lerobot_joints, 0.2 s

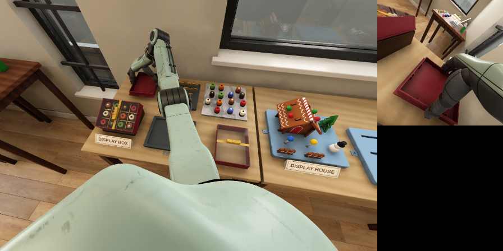R joints -57 67 38 34 -90 -67, 392 695 49, 1 0 -100, -61 79 0, 115, tips 20 -17 146, 27 127 148, 5 126 150, -16 125 145. Torso joints 440. Base. Head 44 56. Camera 81 50 608, 40 39 -83, 69 -72 0
{"j1.pos": -56.6, "j2.pos": 66.7, "j3.pos": 37.9, "j4.pos": 34.4, "j5.pos": -90.3, "j6.pos": -66.6, "grip.pos": 100, "thumb_x.pos": 20.3, "thumb_y.pos": -16.9, "thumb_z.pos": 145.6, "index_x.pos": 26.9, "index_y.pos": 127.4, "index_z.pos": 148.2, "middle_x.pos": 5.1, "middle_y.pos": 125.8, "middle_z.pos": 149.8, "ring_x.pos": -16.2, "ring_y.pos": 125.2, "ring_z.pos": 145.1, "t1.pos": 440.1, "forward.pos": 0.0, "left.pos": 0.0, "turn_left.pos": 0.0, "pan.pos": 44.0, "tilt.pos": 56.1}

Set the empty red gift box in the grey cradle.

{"j1.pos": -55.8, "j2.pos": 63.3, "j3.pos": 47.6, "j4.pos": 34.9, "j5.pos": -96.0, "j6.pos": -63.5, "grip.pos": 95, "thumb_x.pos": 18.9, "thumb_y.pos": -5.1, "thumb_z.pos": 148.3, "index_x.pos": 26.9, "index_y.pos": 117.8, "index_z.pos": 151.1, "middle_x.pos": 5.1, "middle_y.pos": 121.8, "middle_z.pos": 150.6, "ring_x.pos": -16.1, "ring_y.pos": 121.7, "ring_z.pos": 146.0, "t1.pos": 440.1, "forward.pos": 0.0, "left.pos": 0.0, "turn_left.pos": 0.0, "pan.pos": 43.8, "tilt.pos": 56.1}
